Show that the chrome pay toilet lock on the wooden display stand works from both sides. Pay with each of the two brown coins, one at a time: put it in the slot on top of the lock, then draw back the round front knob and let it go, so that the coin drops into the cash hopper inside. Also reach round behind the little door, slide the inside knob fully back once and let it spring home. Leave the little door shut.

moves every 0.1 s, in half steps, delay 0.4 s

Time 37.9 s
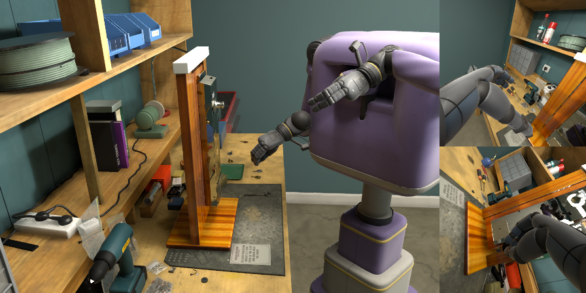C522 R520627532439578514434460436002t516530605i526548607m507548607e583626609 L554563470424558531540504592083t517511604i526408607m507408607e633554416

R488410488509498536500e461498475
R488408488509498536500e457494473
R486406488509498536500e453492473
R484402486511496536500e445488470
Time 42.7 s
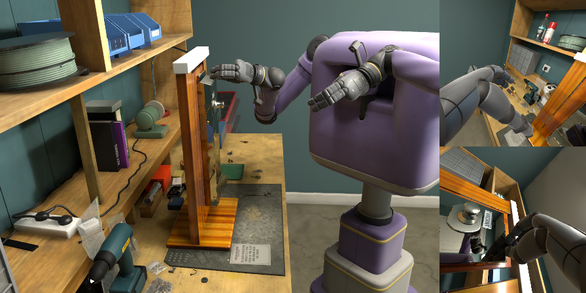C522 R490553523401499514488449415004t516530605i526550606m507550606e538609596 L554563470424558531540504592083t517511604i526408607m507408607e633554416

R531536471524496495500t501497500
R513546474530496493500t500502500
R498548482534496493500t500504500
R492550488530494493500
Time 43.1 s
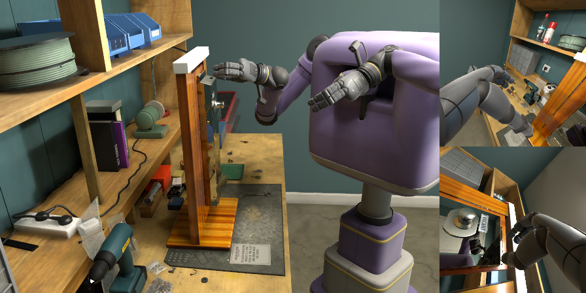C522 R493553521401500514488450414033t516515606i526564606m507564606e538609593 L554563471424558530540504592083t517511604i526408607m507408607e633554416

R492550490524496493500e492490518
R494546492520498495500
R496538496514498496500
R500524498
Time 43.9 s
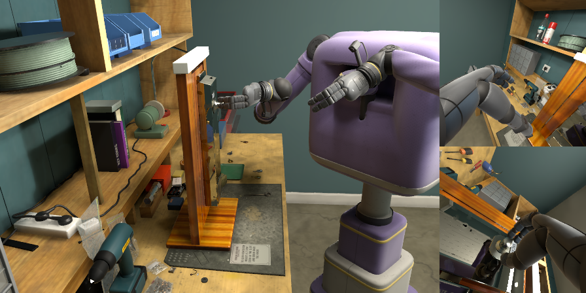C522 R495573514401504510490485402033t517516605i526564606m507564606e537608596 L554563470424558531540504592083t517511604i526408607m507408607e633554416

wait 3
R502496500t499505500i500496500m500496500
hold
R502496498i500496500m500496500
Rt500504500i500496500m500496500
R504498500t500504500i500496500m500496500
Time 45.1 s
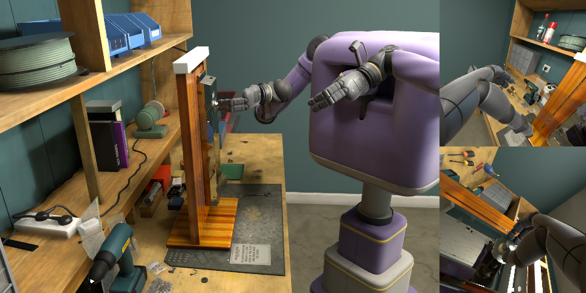C522 R494574513401504509490486402022t517521606i526559606m507559606e538608596 L554563470424558531540504592083t517511604i526408607m507408607e633554416

Ri500496500m500496500
R502496494i500501500m500496500
R500496488m500495500
R500498484
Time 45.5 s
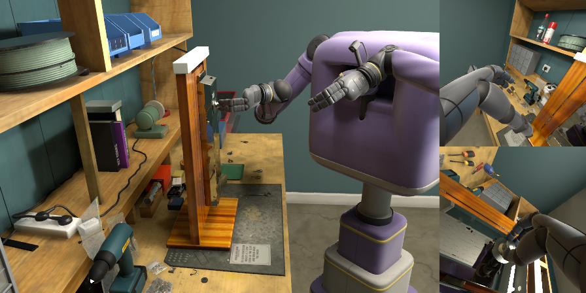C522 R495574513401504509490486402014t517524606i526554606m507554606e538608596 L554563471424558531540504592083t517511604i526408607m507408607e633554416

R500498482i500502500
R499496480m500495500
R499496480
R500498482t502520495i500492496m500496498
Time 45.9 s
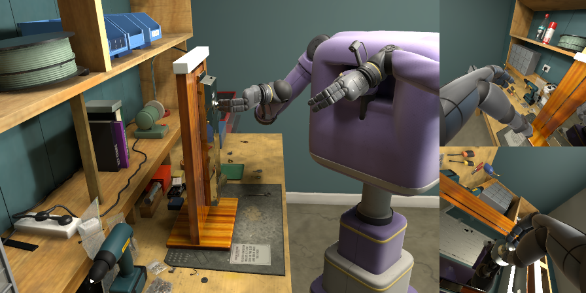C522 R494574511401504510490486402017t516519606i526552606m507552606e538608595 L554563471424558530540504592083t517511604i526408607m507408607e633554416

R500498482t504535488i500483491m500491496
R500496486t506545479i500477485m500487493
Rt506540481i500480488
Rm500492496
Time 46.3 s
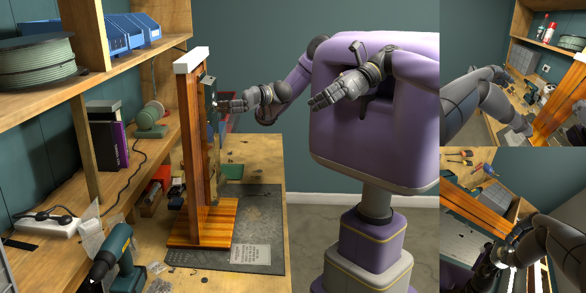C522 R494574508401504510490486402020t516515606i526551606m507551606e537609591 L554563471424558530540504592083t517511604i526408607m507408607e633554416

hold
Rt506540480
hold
R506496492t504531488i500486492m500494497
R506496498t501511497i500495497m500498499
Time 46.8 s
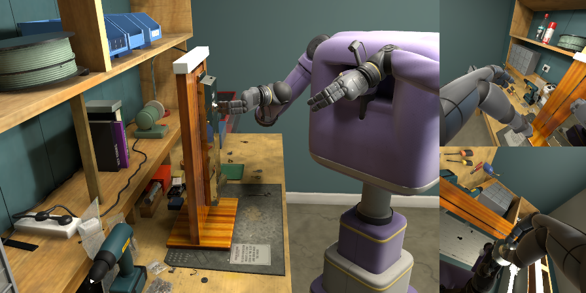C522 R493574507401505510489486402008t516522605i526545604m507545604e537609589 L554563471424558530540504592083t517511604i526408607m507408607e633554416

R508496504t500499500i500501500m500501500
R510496510t500497500i500503500m500503500
R514496512t500496500i500505500m500505500
R532500507t501490499i500520502m500520502
R552506499t502479498i500531502m500527502
R566518500494502496500t502474497i500532502m500531502
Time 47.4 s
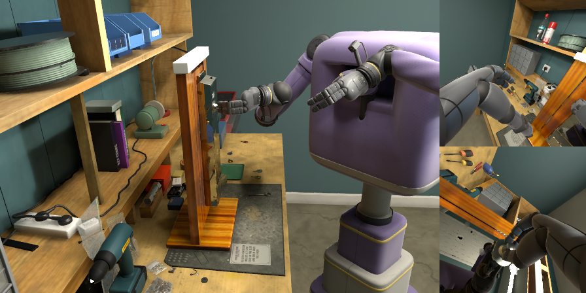C522 R494574508401504510490486402010t516520606i526546604m507546604e538609590 L554563470424558530540504592083t517511604i526408607m507408607e633554416

R564528508488504490500t501485499i500522500m500522500
R552536517480506485500t500497500
R535542523476508483500i500505499m500505499
R529544523475510481500i500502500m500502500
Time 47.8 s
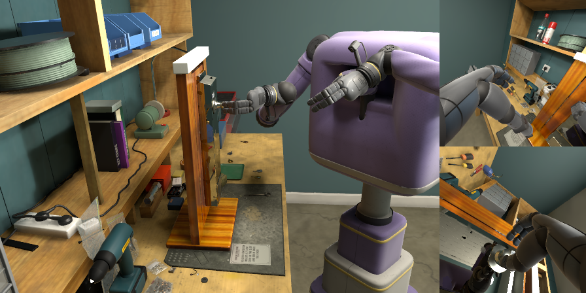C522 R499575509401504509490486401040t516507606i526563606m507563606e540611591 L554563471424558530540504592083t517511604i526408607m507408607e633554416

R529544523473510479500t500502501
R529544523473508479500e545522521
R529544523475508481500e543518523
R525542523477508481500e545514521
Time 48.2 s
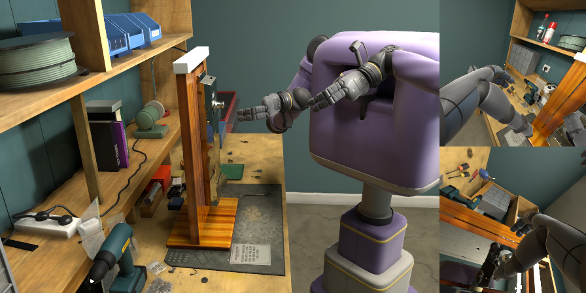C522 R510583512402516512484475405075t517493605i526584606m507584606e550618592 L554563470424558531540504592083t517511604i526408607m507408607e633554416

R523536521478508483500e543512519
R516520512488504490500
hold
R502498502500500500500
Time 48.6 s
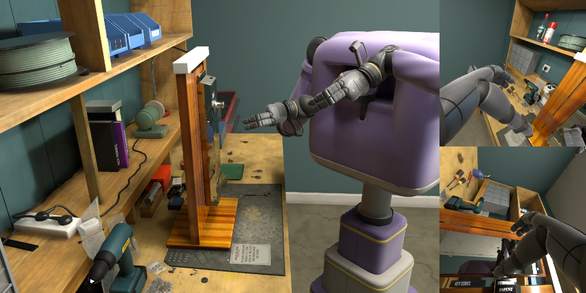C522 R516594517406533513473459413075t517494606i526585607m507585607e561623596 L554563470424558531540504592083t517511604i526408607m507408607e633554416

hold
R502498502
hold
hold
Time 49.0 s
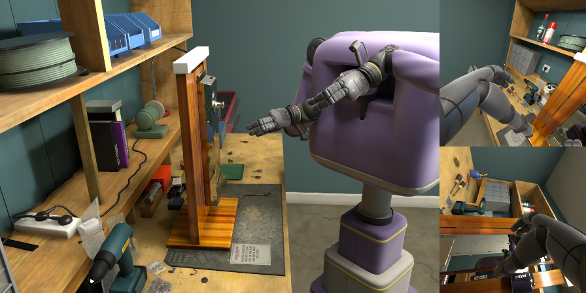C522 R519600519410542513467454418075t517495606i526585607m507585607e567625599 L554563470424558531540504592083t517511604i526408607m507408607e633554416

hold
hold
hold
hold
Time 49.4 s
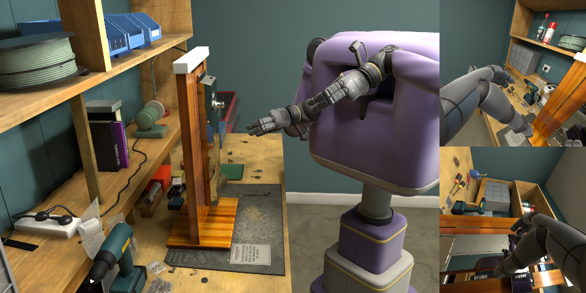C522 R519600519410541513467454418075t517495606i526585607m507585607e567625599 L554563470424558531540504592083t517511604i526408607m507408607e633554416

hold
hold
hold
hold
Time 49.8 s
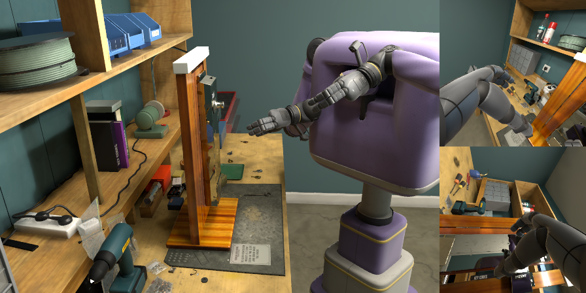C522 R519600519410541513467454418075t517495606i526585607m507585607e567625599 L554563470424558531540504592083t517511604i526408607m507408607e633554416

done
